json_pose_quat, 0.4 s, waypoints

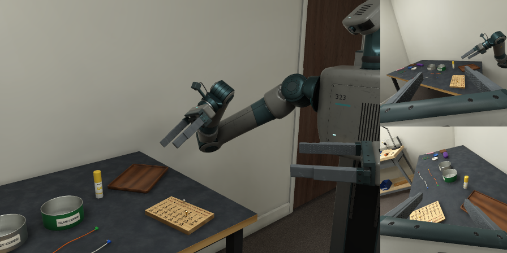R 561 -421 196, 82 -15 -55, -35 -90 -28, 128. L 593 56 277, 37 -92 -9, -93 -37 2, 128. Camera 1237 387 545, -66 -70 -27, -72 69 -2
{"right": {"position": [0.561, -0.421, 0.196], "rotation": [0.038, -0.852, 0.226, -0.472], "gripper": 0.128}, "left": {"position": [0.593, 0.056, 0.277], "rotation": [0.384, 0.616, -0.407, 0.555], "gripper": 0.128}}

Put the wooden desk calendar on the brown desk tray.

{"right": {"position": [0.590, -0.367, 0.163], "rotation": [-0.023, -0.839, 0.427, -0.335]}, "left": {"position": [0.593, 0.057, 0.277], "rotation": [0.384, 0.615, -0.407, 0.555]}}
